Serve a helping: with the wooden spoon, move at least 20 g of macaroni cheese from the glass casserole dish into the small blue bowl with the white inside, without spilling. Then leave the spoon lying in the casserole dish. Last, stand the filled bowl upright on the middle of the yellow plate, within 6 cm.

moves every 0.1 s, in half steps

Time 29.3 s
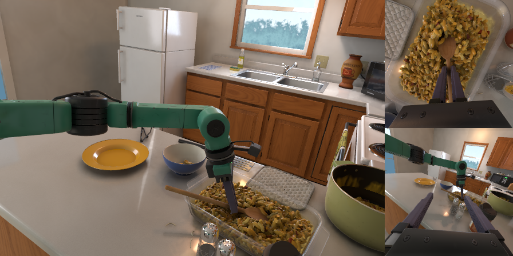C523 R498574310504507600599488497080e442590206 L536613385533594494483500401010e444557389

hold
hold
hold
hold
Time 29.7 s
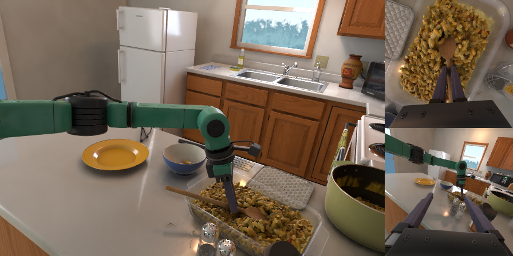C523 R498574310504507600599488497080e442590206 L536613385533594494483500401010e444557389

hold
hold
hold
hold
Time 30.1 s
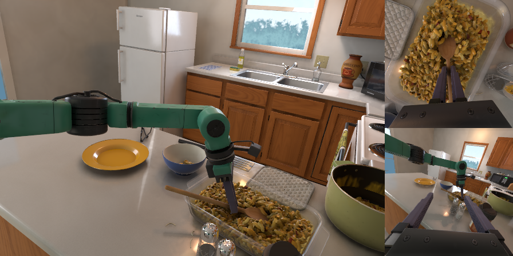C523 R498575310504507600599488497080e442590206 L536613385533594494483500401010e444557389

hold
L498500498
hold
hold
